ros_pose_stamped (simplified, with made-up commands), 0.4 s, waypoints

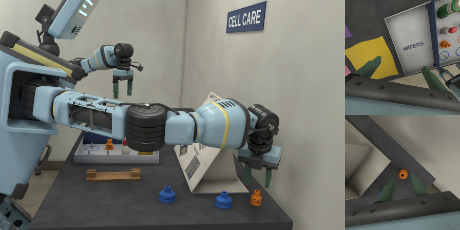R 624 -531 78, 25 18 -95, 58 -81 0, 45. L 468 268 207, 0 -1 -100, -77 -64 1, 110. Base. Camera -8 -1172 462, 45 86 -22, 89 -45 5
right_pose: {position: {x: 0.6241, y: -0.5306, z: 0.0779}, orientation: {x: -0.940, y: -0.301, z: -0.149, w: 0.049}}
right_gripper: {position: 0.0445}
left_pose: {position: {x: 0.4685, y: 0.2681, z: 0.2067}, orientation: {x: 0.905, y: -0.426, z: 0.000, w: 0.004}}
left_gripper: {position: 0.1100}
base: {forward: 0.0000, left: 0.0000, turn_left: 0.000}

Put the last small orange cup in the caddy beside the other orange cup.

right_pose: {position: {x: 0.6305, y: -0.5261, z: 0.0554}, orientation: {x: -0.941, y: -0.299, z: -0.148, w: 0.049}}
right_gripper: {position: 0.0405}
left_pose: {position: {x: 0.4685, y: 0.2679, z: 0.2068}, orientation: {x: 0.905, y: -0.426, z: 0.000, w: 0.004}}
base: {forward: 0.0000, left: 0.0001, turn_left: 0.000}
